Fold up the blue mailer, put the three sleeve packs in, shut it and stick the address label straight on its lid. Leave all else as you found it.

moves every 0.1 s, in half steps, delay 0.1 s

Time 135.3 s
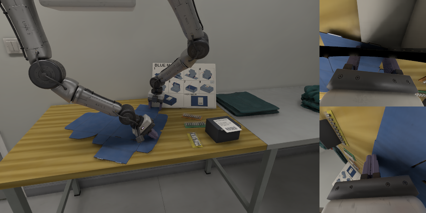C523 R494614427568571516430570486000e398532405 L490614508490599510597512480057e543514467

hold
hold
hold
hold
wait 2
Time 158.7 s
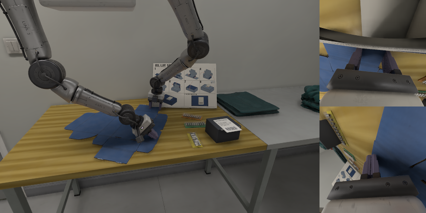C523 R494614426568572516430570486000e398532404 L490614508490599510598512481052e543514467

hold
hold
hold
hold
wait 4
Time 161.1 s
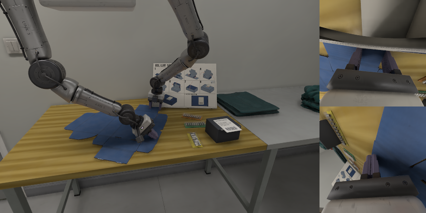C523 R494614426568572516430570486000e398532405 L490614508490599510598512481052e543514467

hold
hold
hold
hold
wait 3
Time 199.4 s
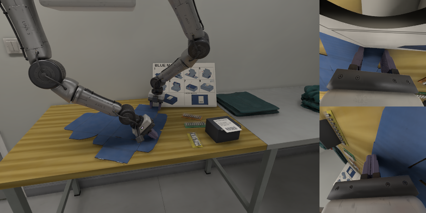C523 R494614427568572516430570486000e398532405 L490614508489599512597513482044e544514466

hold
hold
hold
hold
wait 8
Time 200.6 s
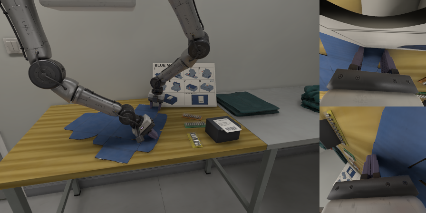C523 R494614427568572516430570486000e398532405 L490614508489599512597513482044e544514466

hold
hold
hold
hold
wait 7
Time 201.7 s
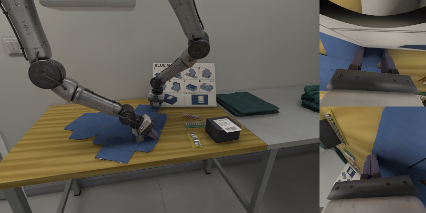C523 R494614427568572516430570486000e398532405 L490614508489599512597513482044e544514466

hold
hold
hold
hold
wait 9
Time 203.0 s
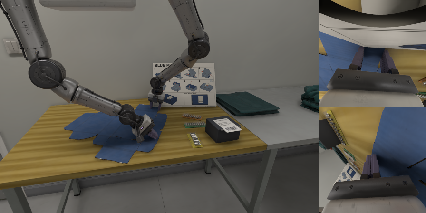C523 R494614427568572516430570486000e398532405 L490614508489599511597513482043e544514466

hold
hold
hold
L501502501499504499466
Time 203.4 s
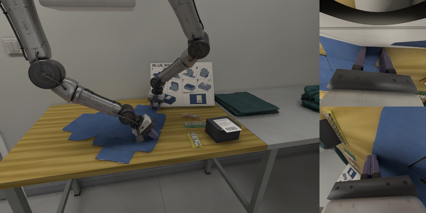C523 R494614427568571516430570486000e398532405 L489614508488599511597514479034e544514466

hold
hold
hold
hold
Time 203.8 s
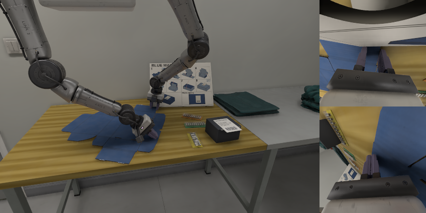C523 R494614427568571516430570486000e398532405 L489614508488599510596514477026e543514466

hold
hold
hold
hold
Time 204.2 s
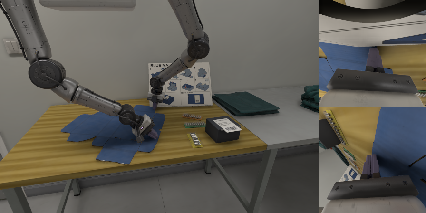C523 R494614427568571516430570486000e398532405 L489614508488599510596514476000e543514466

hold
hold
hold
hold
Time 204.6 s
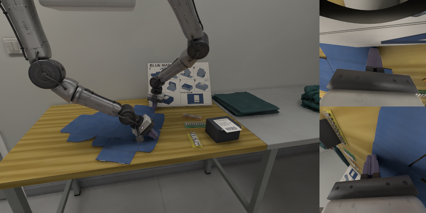C523 R494614427568571516430570486000e398532404 L489614508488599510596514477000e543514466

hold
hold
hold
hold
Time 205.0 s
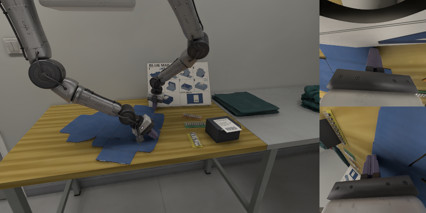C523 R494614427568571516430570486000e398532405 L489614508488599510596514477000e543514466

hold
hold
L500502500
hold
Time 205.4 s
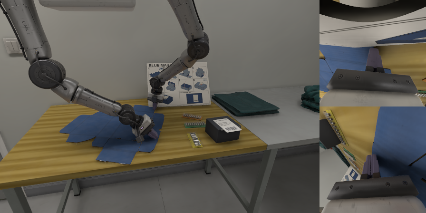C523 R494614427568571516430570486000e398532405 L489614508488599510596514477000e543514466

hold
hold
hold
hold
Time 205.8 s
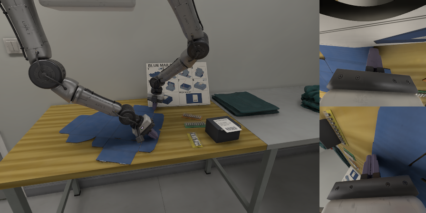C523 R494614427568571517430570486000e398532404 L489614508488599510596514477000e543514466

hold
hold
hold
L499494496500500500540
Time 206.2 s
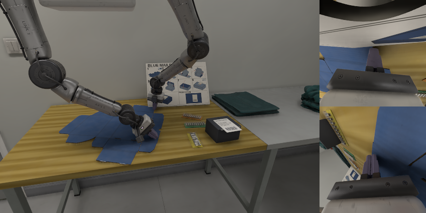C523 R494614427568571517430570486000e398532404 L489614508488599510596514477000e543514466

L495486494500500503540
L487490498501500504540
L480496505500498506540
L477500507500498506540
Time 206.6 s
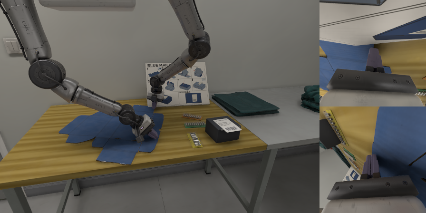C523 R494614427568571517430570486000e398532404 L488612508487599511596515477000e544514466

L478498509500498506540
L487498504501500504540
L496498504501500501539
hold
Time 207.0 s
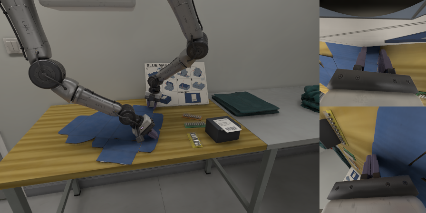C523 R494614427568571517430570486000e398532404 L484612508483598510596519478036e543514467

hold
hold
hold
hold
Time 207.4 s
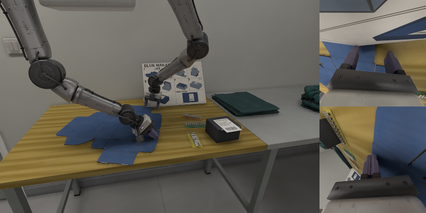C523 R494614427568571517430570486000e398532405 L484612508483598510596519479066e543514467

hold
hold
hold
hold
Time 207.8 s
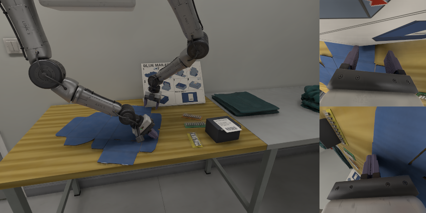C523 R494614427568571517430570486000e398532404 L483611509481598511596520479066e543514467

L505508493
L505508487
L495508491497500497500
L482502500499496499500
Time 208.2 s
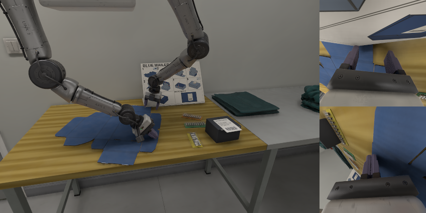C523 R494614427568571517430570486000e398533404 L484612508482598511596520479066e543514466

L477500507499494499500
L475502512500494500500
L482508513
L492512515
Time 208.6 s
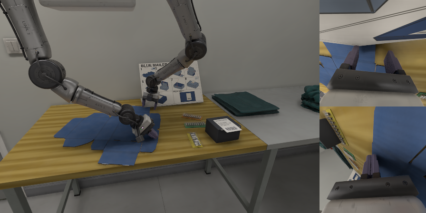C523 R494614427568571517430570486000e398532405 L480612508482598509597519482066e540515468

L502512520
L500512521501502499460
L499508517501502499460
L499504517501504499460
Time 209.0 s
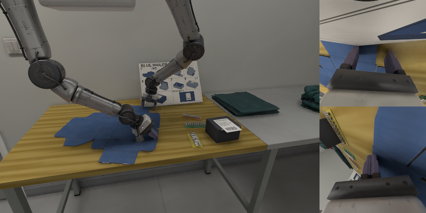C523 R493614427568571517430570486000e398532405 L479614508482598509597520484066e538516469

L501504516
L499504511501502499460
L505504509500502497460
L510508505500504497461
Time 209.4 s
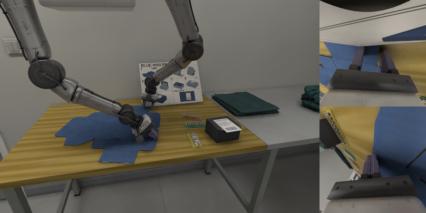C523 R493614427568571517430570486000e398532404 L478614510481598509597520484039e538516469

hold
hold
L500506503
hold
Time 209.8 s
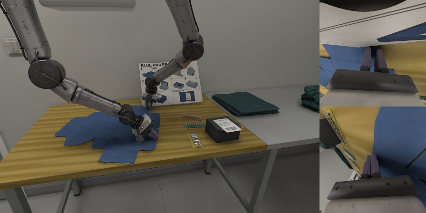C523 R493614427568571517430570486000e398532404 L479614510482598510597519482008e538516469

hold
hold
L501506501
L501508501
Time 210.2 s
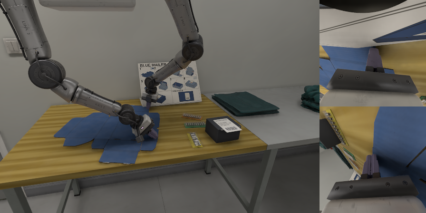C523 R493614427568571517430570486000e398532404 L479614510482598510596519482000e537516469

hold
hold
hold
hold
